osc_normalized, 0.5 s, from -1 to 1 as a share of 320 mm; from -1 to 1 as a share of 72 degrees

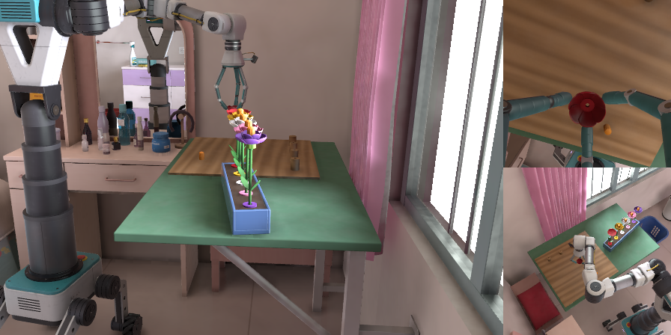R 340 -580 970, 0 -1 -100, -100 3 0, 43, tips 0 -28 199, 24 14 199, -24 14 199. Base. Camera -1352 -1035 1253, 94 21 -28, 23 -97 2

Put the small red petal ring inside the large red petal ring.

[-0.334, -0.108, 0.129, -0.014, -0.003, -0.488, 0.68, 0.000, 0.000, 0.000, 0.000, 0.000, 0.000, 0.000, 0.000, 0.000, 0.000, 0.000, 0.000]
